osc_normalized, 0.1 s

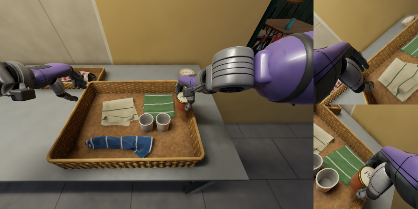R 479 -96 143, 4 1 -100, 96 27 4, 51, tips 14 14 124, 22 80 125, 4 80 126, -12 74 122. L 473 261 193, 24 -5 -97, -95 20 -24, 34, tips 15 -23 124, 21 -71 126, 4 -71 126, -12 -72 122. Base. Head 0 49. Camera 178 0 464, 66 0 -75, 0 -100 0

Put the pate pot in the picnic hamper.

[-0.044, 0.010, -0.031, 0.000, 0.000, 0.000, 0.25, 0.007, 0.006, 0.000, 0.000, 0.000, 0.000, 0.000, 0.000, 0.000, 0.000, 0.000, 0.000, 0.000, 0.000, 0.000, 0.000, 0.000, 0.000, 0.30, 0.000, 0.000, 0.000, 0.000, 0.000, 0.000, 0.000, 0.000, 0.000, 0.000, 0.000, 0.000, 0.000, 0.000, 0.000, 0.000, 0.000]
